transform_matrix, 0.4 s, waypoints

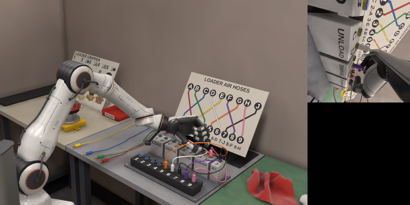R 535 -549 118, -42 -82 -38, 88 -47 2, 8, tips 24 46 154, 25 88 157, 9 62 106, -14 57 94, -30 56 85. Base. Camera -938 -658 890, 91 21 -36, 23 -97 2
matrix: 0.197 0.885 -0.423 0.535 0.329 -0.466 -0.821 -0.549 -0.924 0.023 -0.383 0.118; gripper: 0.008; thumb: 0.024 0.046 0.154; index: 0.025 0.088 0.157; middle: 0.009 0.062 0.106; ring: -0.014 0.057 0.094; little: -0.030 0.056 0.085
base: 0.000 0.000 0.000

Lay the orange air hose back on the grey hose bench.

matrix: 0.243 0.880 -0.408 0.545 0.451 -0.475 -0.756 -0.530 -0.859 0.000 -0.512 0.148; index: 0.025 0.088 0.156; middle: 0.008 0.062 0.106; ring: -0.014 0.057 0.093
